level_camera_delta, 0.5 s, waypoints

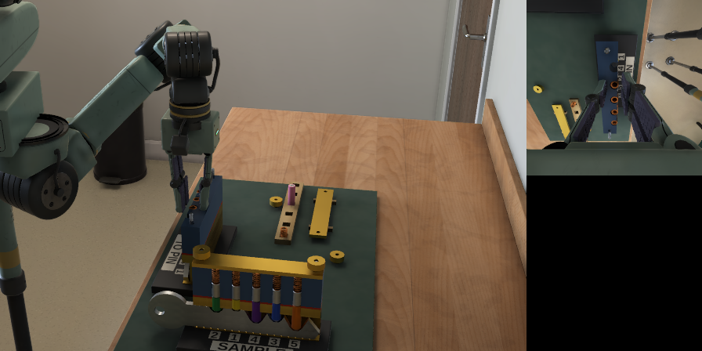R -107 590 1119, 0 100 0, -99 0 15, 23. Base. Camera 744, 1 44 90, 100 -2 0

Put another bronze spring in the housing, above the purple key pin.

R508484504500500500500 B500500500
